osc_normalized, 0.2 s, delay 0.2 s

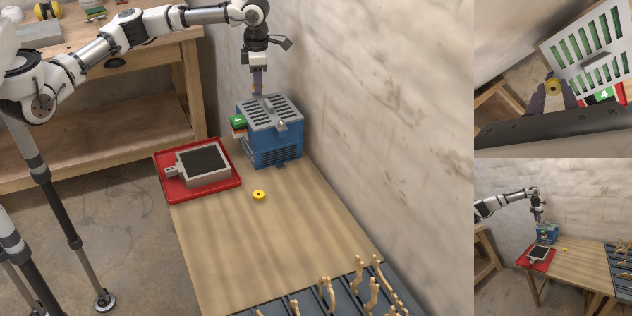R 832 136 182, 0 0 -100, -10 -99 0, 30. Base. Camera 653 -978 865, 7 76 -65, 99 -14 -6

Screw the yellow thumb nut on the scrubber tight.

[0.003, 0.002, 0.000, 0.000, 0.018, 0.619, 0.18, 0.000, 0.000, 0.000]
